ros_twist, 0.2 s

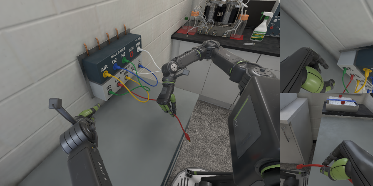R 332 -106 150, -49 24 -84, 43 90 1, 0, tips 15 40 125, 16 54 126, 6 45 63, -11 43 56, -22 42 51. L 622 82 284, 5 -96 -27, -77 -21 60, 17, tips 15 -24 124, 15 -69 125, 7 -43 74, -10 -40 66, -21 -39 59. Base. Camera 306 371 694, 28 -69 -66, -94 -35 -4

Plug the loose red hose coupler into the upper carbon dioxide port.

right_twist: {linear: {x: -0.001, y: 0.000, z: -0.066}, angular: {x: -0.01, y: 0.06, z: 0.04}}
right_gripper: {position: 0.000}
right_thumb: {thumb_x: 0.000, thumb_y: 0.000, thumb_z: 0.000}
right_index: {index_x: 0.000, index_y: 0.000, index_z: 0.000}
right_middle: {middle_x: 0.000, middle_y: 0.000, middle_z: 0.000}
right_ring: {ring_x: 0.000, ring_y: 0.000, ring_z: 0.000}
right_little: {little_x: 0.000, little_y: 0.000, little_z: 0.000}
left_twist: {linear: {x: 0.000, y: 0.000, z: 0.000}, angular: {x: 0.00, y: 0.00, z: 0.00}}
left_gripper: {position: 0.017}
left_thumb: {thumb_x: 0.000, thumb_y: 0.000, thumb_z: 0.000}
left_index: {index_x: 0.000, index_y: 0.000, index_z: 0.000}
left_middle: {middle_x: 0.000, middle_y: 0.000, middle_z: 0.000}
left_ring: {ring_x: 0.000, ring_y: 0.000, ring_z: 0.000}
left_little: {little_x: 0.000, little_y: 0.000, little_z: 0.000}
cmd_vel: {linear: {x: 0.000, y: 0.000}, angular: {z: 0.00}}
